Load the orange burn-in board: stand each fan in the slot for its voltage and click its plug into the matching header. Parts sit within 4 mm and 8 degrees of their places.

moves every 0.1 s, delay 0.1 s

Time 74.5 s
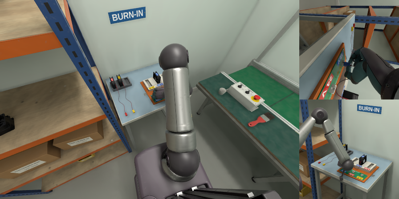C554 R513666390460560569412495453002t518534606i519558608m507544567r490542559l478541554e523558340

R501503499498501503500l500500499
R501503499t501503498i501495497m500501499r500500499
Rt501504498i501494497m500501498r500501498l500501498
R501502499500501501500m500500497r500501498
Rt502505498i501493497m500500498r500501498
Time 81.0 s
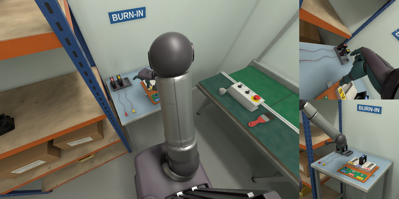C554 R485638392473594523415466541067t515491624i515603624m507544574r490540566l479539559e511538312

R459505530480516506500
R458506530481516506500
R459506530481516506500
R458505530481517506500
R459506530480517506500
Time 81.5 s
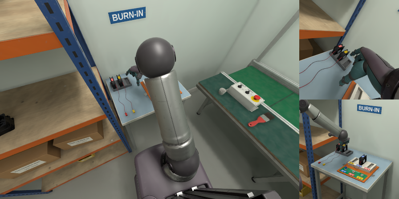C554 R469641403469595503429474565067t515491624i515603624m507544574r490540566l479539559e503545319

R459506531480517506500
R459506530481516506500
R460506530481516505500
R461506529481516505500
R466506525484514505500
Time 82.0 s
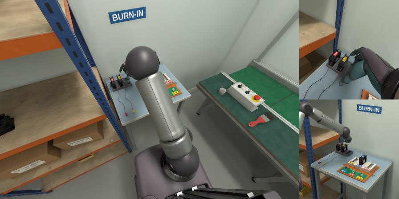C554 R454643413462591488444488582067t515491624i515603624m507544574r490540566l479539559e496553325

R473505519487511504500
R484502512492508503500
hold
hold
R500499500
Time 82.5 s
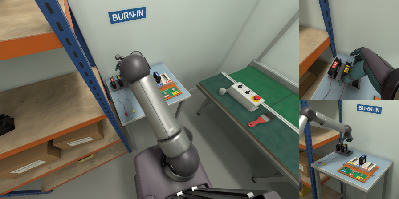C554 R444645420455587478457500590067t515491624i515603624m507544574r490540566l479539559e490561329

hold
hold
R500511499
R500523498
R501530498
R501528499
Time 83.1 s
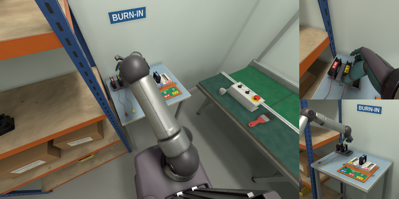C554 R443648420455587479458500591067t515491624i515603624m507544574r490540566l479539559e489564331

R501518499
hold
R501503499
hold
hold
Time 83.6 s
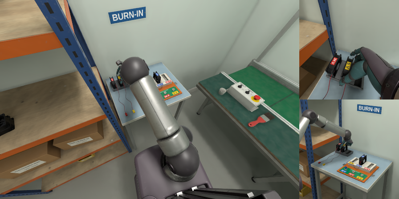C554 R443654420455586479458500591067t515491624i515603624m507544574r490540566l479539559e489566332

hold
Rt500506501i500492501
hold
Ri500493500
Rt500502500i500495500
Rt500498500i500495499
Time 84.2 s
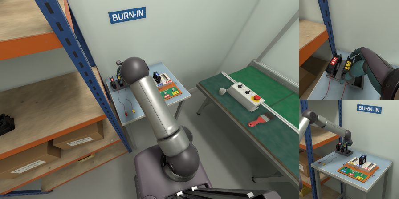C554 R443655420455587479458500591057t515496625i515593625m507544574r490540566l479539559e489566332

Rt500495499i500494496
Rt499499500i500497501
Rt500508502i501493502m500500498r500500498l500500498
Rt500515503i501488503m500500497r500500497
Ri501487500m500500497l501500497
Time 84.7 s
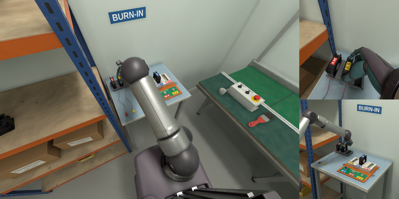C554 R443654420455587479458500591055t515496625i515588626m507544572r490540564l479539558e489566332

R501494499t500512502i500486500m500500497r500500497
R501485499m500500497r500500497l501501498
R503475499m500500497l500500498
R506466499m500500497r500500497l500500498
R517468498
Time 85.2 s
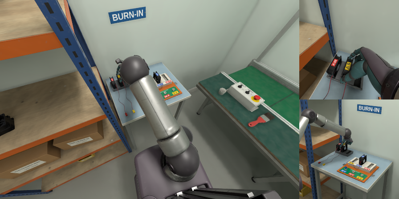C554 R444649420455587479458500591054t515497625i515588626m507544567r491540560l479540554e490563330

R535476497i501487500m500500497r499501497l500501498
R551487495
R563495495
R567499494500499500500m500501498r500501499l500501498
R569501493
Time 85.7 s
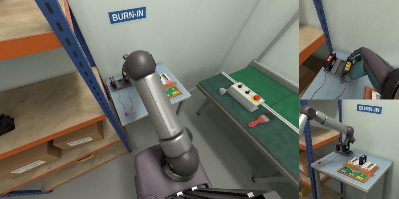C554 R461643419455587479458500591055t515497625i515588626m507544564r490541557l478541552e497557329

R569502493
R570502493r500502499
R568502494
R565503497
R558504500
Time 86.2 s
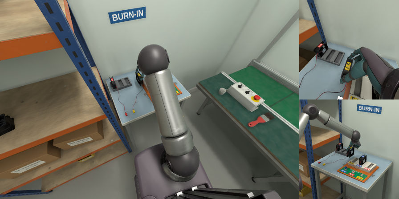C554 R487645417455587479457500590055t515497625i515588626m507545563r490543556l478542551e507554332

R547505505
R534504506
R520503504500499500500
hold
R503500500
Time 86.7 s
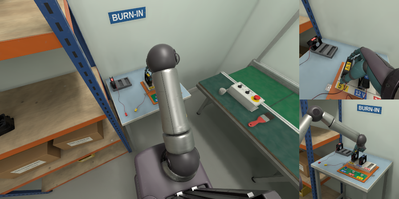C554 R500646418455587478457500590055t515497625i515588626m507545563r490543556l478542551e512556336

hold
hold
hold
hold
hold
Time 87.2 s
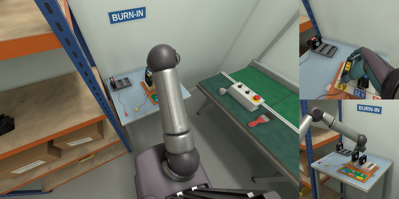C554 R500646419455587478456500590055t515497625i515588626m507545563r490543556l478542551e512557336

hold
R500502500500502500500
R499505500500503499500
R499511500
R500514500
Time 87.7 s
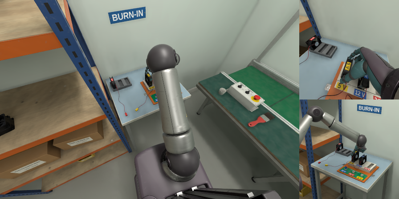C554 R499648419455587479458501591055t515497625i515588626m507545563r490543556l478542551e512557336

R500515499
R501513500
R501509499
hold
hold
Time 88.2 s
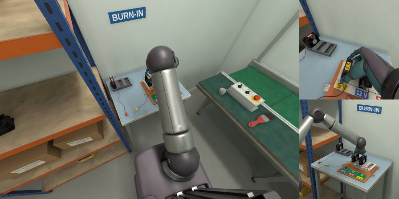C554 R499652419455587479459501591055t515496625i515588626m507545563r490543556l478542551e512559338

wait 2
Rt501510502i501490500
Rt500504501i500496500
Rt500499500i500501500
R500499499t500498499i500503500
Rt500498499i500505500
R500497499t500496499i500512499m500499505r500499502l500499501
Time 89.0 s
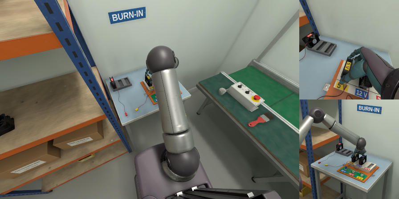C554 R499653419455587479459501591058t515494625i515591626m507545563r490543556l478542551e512559338

R500489499t500495499m500500506r500498506l500498505
R501481499t500498500m500500506r500499504l500499504
R501476499t500501500m500500506r500499503l500500504
R501475500m500499505r500498504l501499504
R501481500l501499504
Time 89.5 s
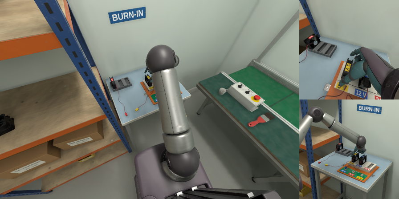C554 R499649419455587479459501591068t515490624i515602625m507544570r490541561l478540555e511557336

Rr500499503
Rr500500502
R500498499
Rr500501501
Rm500500501
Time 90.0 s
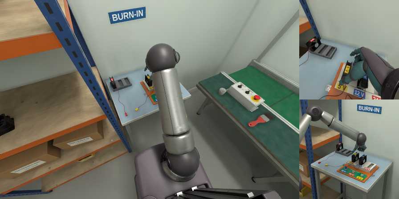C554 R499644419455587479459501591065t515492624i515602625m507543574r490539565l479539559e511555335

hold
hold
R497500488500497501500t500511500i500487498
R493500476500494501500t500513498i500485496
R488501464499491501500t500512495i500487491
R486502458499489501500t500510489i501488484
